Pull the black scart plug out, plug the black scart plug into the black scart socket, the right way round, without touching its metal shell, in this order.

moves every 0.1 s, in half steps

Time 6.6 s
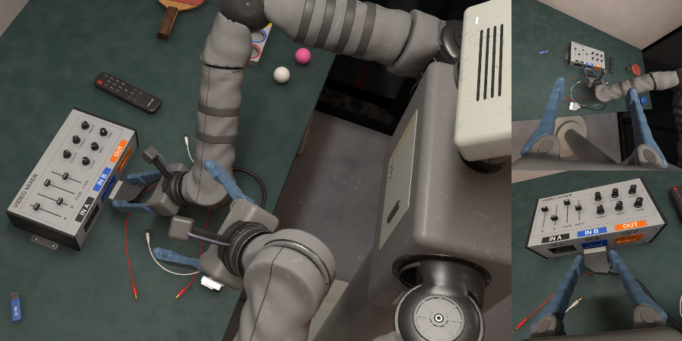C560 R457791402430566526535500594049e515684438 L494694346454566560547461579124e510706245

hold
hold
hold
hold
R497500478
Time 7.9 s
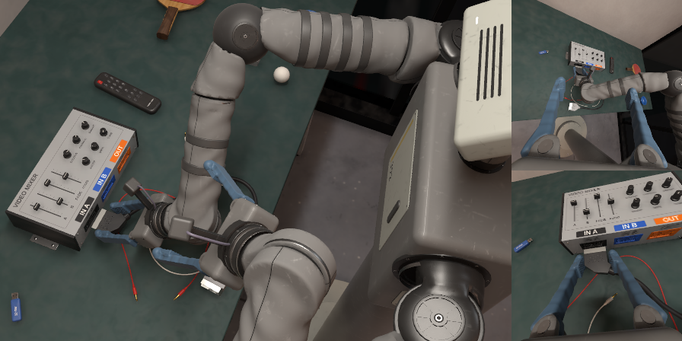C560 R449791385430567526535499594049e513689424 L494694346454566560547461579124e510706245

hold
hold
hold
hold
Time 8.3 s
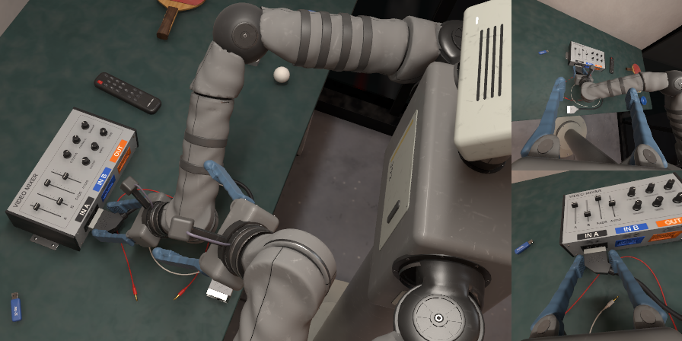C560 R448791385430566526534500594049e513689425 L494694346454566560547461579124e510706245

hold
R496500499
R494500499
R492500502
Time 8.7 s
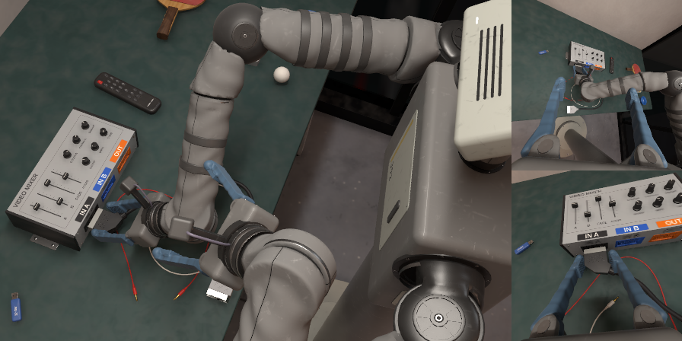C560 R448791385430566526534500594049e513689425 L494694346454566560547461579124e510706245

R490500502
R491500504
R491500504
R491500504
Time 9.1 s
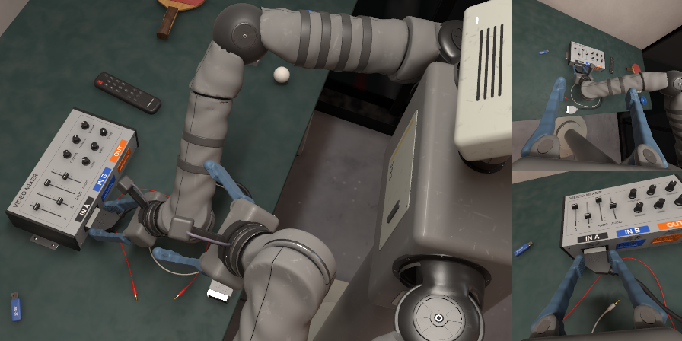C560 R447791385430567526534500594049e513690425 L494694346454566560547461579124e510706245

R489500505
R488500503
hold
hold
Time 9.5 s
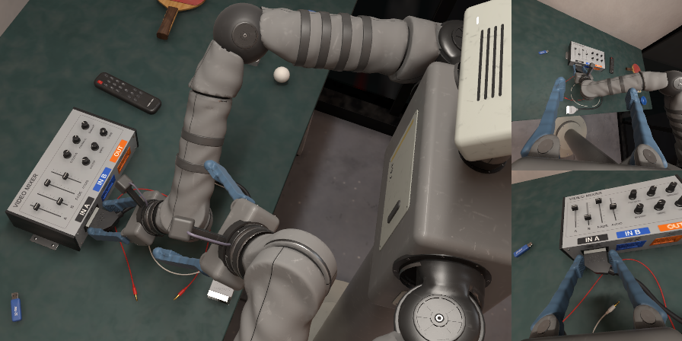C560 R446791386430567526534500594049e513690426 L494694346454566560547461579124e510706245

hold
hold
R490500502
R488500503500500500527
hold
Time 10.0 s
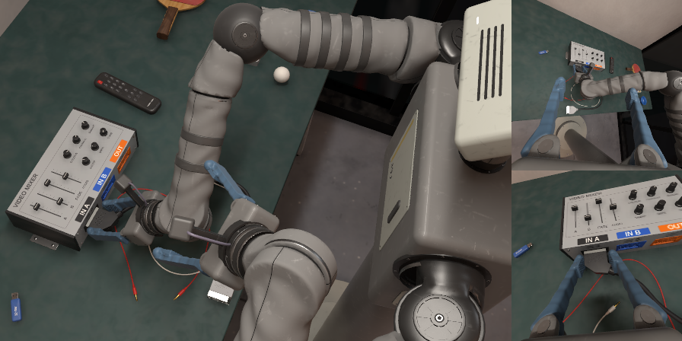C560 R446791386430567526535499594050e513690426 L494694346454566560547461579124e510706245

R488500503
hold
hold
hold
R502498500
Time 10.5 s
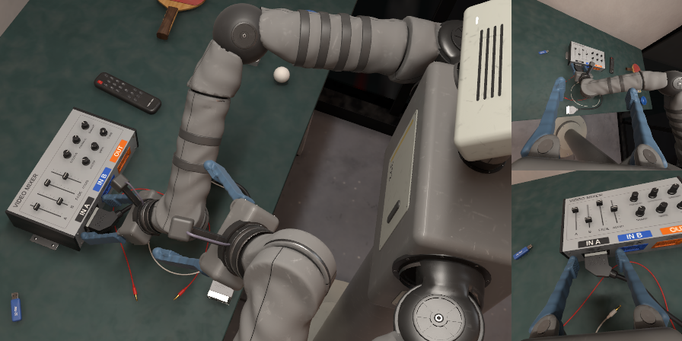C560 R444791386430567526534500594077e513690426 L494694346454566560547461579124e510706245

R510482498500502500500
R521466493500506500490
R542454486500512500500
R559460480500520500460
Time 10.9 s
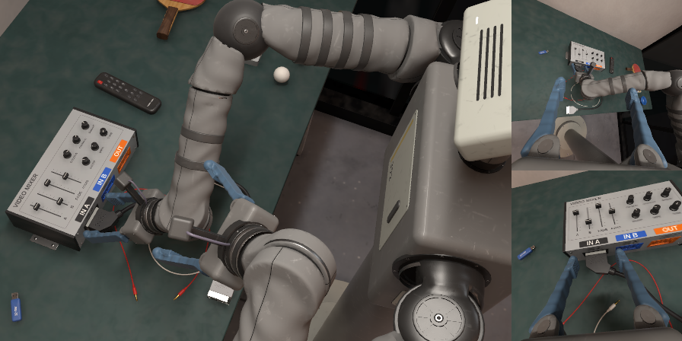C560 R447787385431567528537500593077e513687425 L494694346454566560547461579124e510706245

R569500478500524500460
R565540479500528500460
R544562486502524500463e498548439
R519556495500520500500
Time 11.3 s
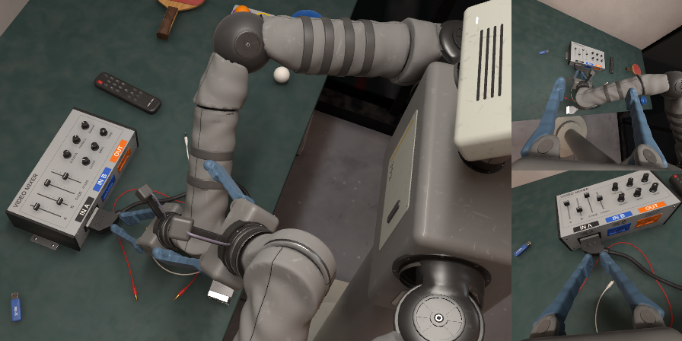C560 R457789382435567537549500587003e513689417 L494694346454566560547461579124e510706245

R497536503500514500500
R483520508
R483510506
hold
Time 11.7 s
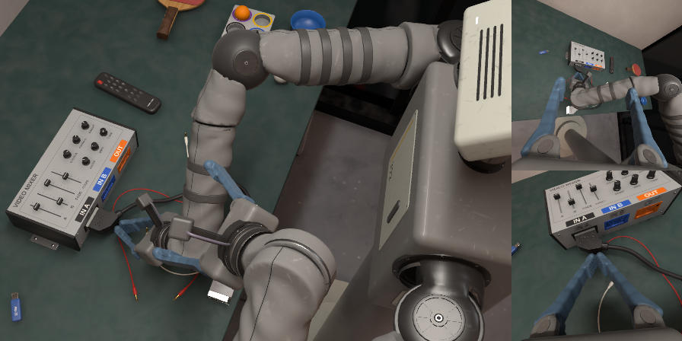C560 R456794383438567541555500584000e513693414 L494694346454566560547461579124e510706245

hold
hold
hold
R495500503500498502500
R487500505
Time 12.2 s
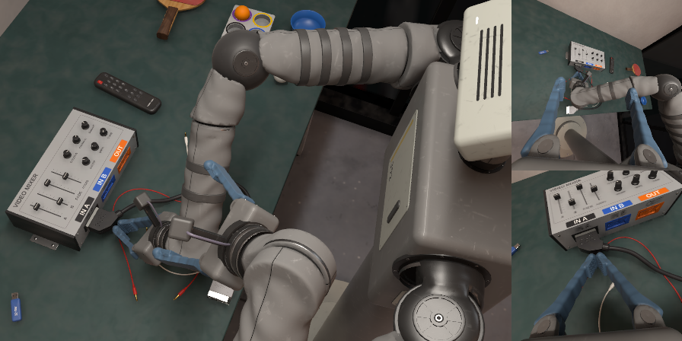C560 R455794383437566540554500584000e513694414 L494694346454566560547461579124e510706245

R481498508
R477498507
R473494508
R466494512
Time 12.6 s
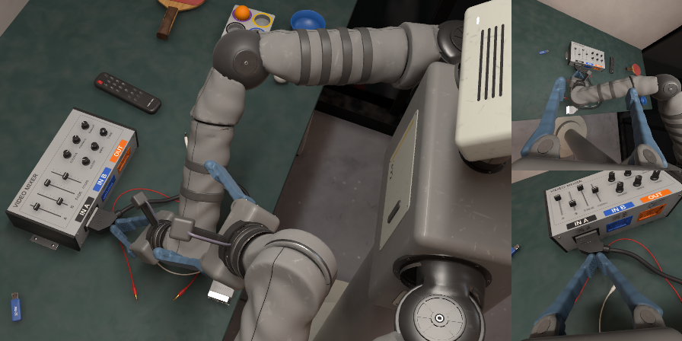C560 R454795383437567540554500584000e513694415 L494694346454566560547461579124e510706245

R464492513
R466494512
R467494510
R467494510
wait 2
R486498503
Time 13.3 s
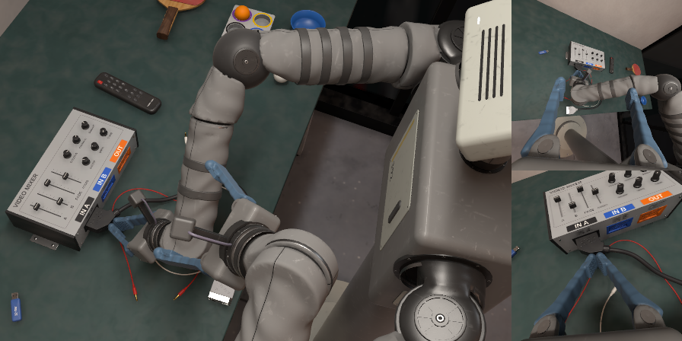C560 R453794384438567540554499584000e513694416 L494694346454566560547461579124e510706245

R507498496
R526494490
R547484483500500502540
R564460477500500500540
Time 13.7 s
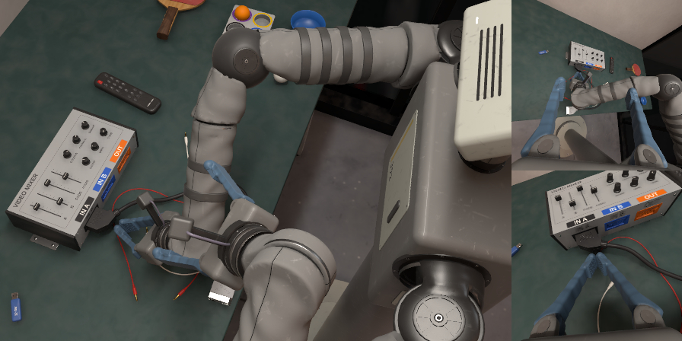C560 R458793382437566540554500584000e513693415 L494694346454566560547461579124e510706245

R568432474500500500540
R564408477500500500540
R557398480502502500540
R542406486502502500540
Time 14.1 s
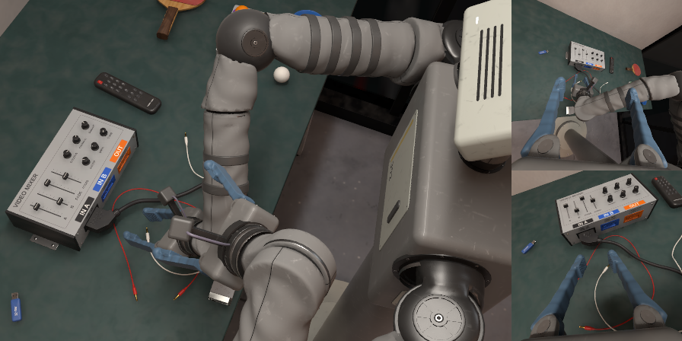C560 R468779378436566540553501585052e514681414 L494694346454566560547461579124e510706245

R531424491502502500540
R517452494502502500540
R508476498500500500539
hold
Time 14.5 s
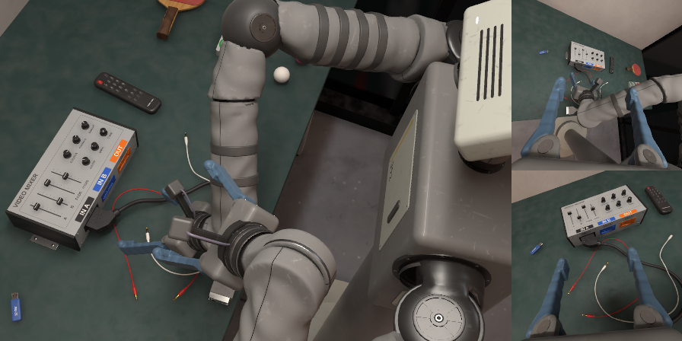C560 R471771377436566540554500584124e516673414 L494694346454566560547461579124e510706245

R500498500500500500500
hold
hold
hold
